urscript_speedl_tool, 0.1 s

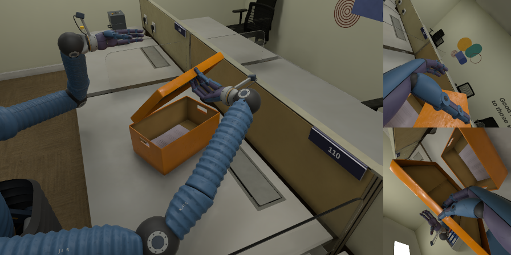R 14 421 879, -65 -50 58, -31 86 40, 0, tips 15 36 144, 23 51 142, 6 50 141, -10 48 137. L -221 330 1016, 99 -5 -9, -10 -21 -97, 116, tips 15 27 139, 23 -111 142, 6 -111 142, -11 -112 137. Camera 877, -1 61 79, 100 1 0

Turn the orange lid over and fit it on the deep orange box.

speedl(in_tool([0.032, 0.147, -0.057, 0.74, 0.21, -0.07]), a=5) # right
rq_move(255) # right
set_thumb([0.000, 0.000, 0.000]) # right
set_index([0.000, 0.000, 0.000]) # right
set_middle([0.000, 0.000, 0.000]) # right
set_ring([0.000, 0.000, 0.000]) # right
speedl(in_tool([0.001, 0.003, -0.006, 0.00, 0.00, 0.00]), a=5) # left
rq_move(0) # left
set_thumb([0.000, 0.000, 0.000]) # left
set_index([0.000, 0.000, 0.000]) # left
set_middle([0.000, 0.000, 0.000]) # left
set_ring([0.000, 0.000, 0.000]) # left
